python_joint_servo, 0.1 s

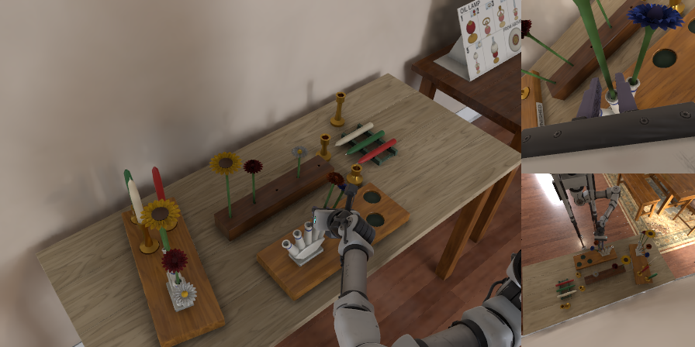R joints -83 96 99 131 133 35 -37, 752 52 181, 76 -28 -58, -47 -85 -22, 22. Torso joints 628. Base. Camera 166 688 1202, 56 -42 -72, -61 -80 -1
arm.servo_j([-1.448, 1.682, 1.734, 2.288, 2.313, 0.614, -0.651])
arm.gripper.move(0.022)
torso.move(0.628)
base.move(0.000, 0.000, 0.000)

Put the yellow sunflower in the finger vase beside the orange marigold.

arm.servo_j([-1.464, 1.700, 1.723, 2.305, 2.297, 0.610, -0.653])
